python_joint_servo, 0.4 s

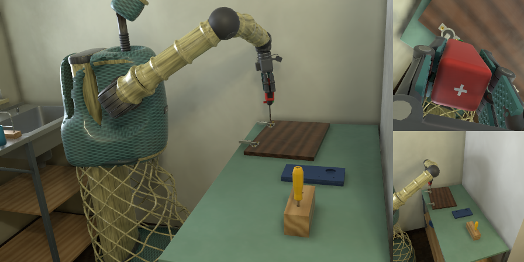R joints 122 3 70 93 116 71 -109, 660 237 222, 10 1 -99, 18 -98 0, 42. Torso joints 567. Base. Camera 719 -1739 702, -21 92 -32, 98 19 -9
arm.servo_j([2.123, 0.055, 1.215, 1.630, 2.030, 1.236, -1.903])
arm.gripper.move(0.042)
torso.move(0.567)
base.move(0.000, 0.000, 0.000)

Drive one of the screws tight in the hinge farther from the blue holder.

arm.servo_j([2.117, 0.052, 1.210, 1.635, 2.021, 1.227, -1.896])
arm.gripper.move(0.032)
